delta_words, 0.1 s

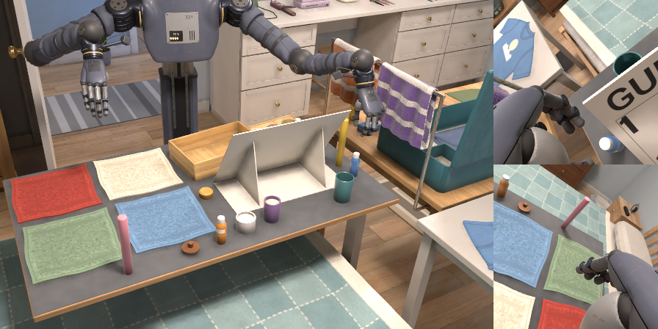R -418 711 1457, 0 100 0, 23 0 -97, 96, tips 15 -12 123, 21 106 124, 4 106 125, -13 107 122, -28 104 102. L 405 815 1544, -8 98 17, -42 -19 89, 38, tips 15 -20 124, 24 -73 125, 7 -73 125, -10 -40 66, -21 -40 59. Base. Camera 1004, 2 53 85, 100 -3 0

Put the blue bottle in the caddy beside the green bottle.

R right 0 L down 23 away 1 tipaway 0t500500500i500499500m500500500l500500500 B500500500
